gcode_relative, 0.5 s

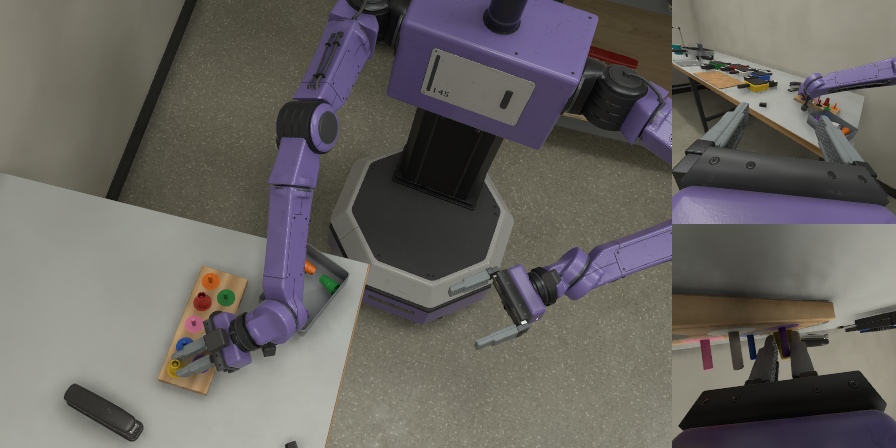R 780 -318 41, 56 -67 -49, 77 64 0, 21. L 550 126 176, 68 -73 -7, -73 -68 -5, 94. Camera 1102 -16 1530, -42 -9 -90, -35 93 7

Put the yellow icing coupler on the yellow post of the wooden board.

T1 G91 G1 X-0.2 Y0.4 Z0.1 A-0.1 B-0.3 C0.0 S35.6
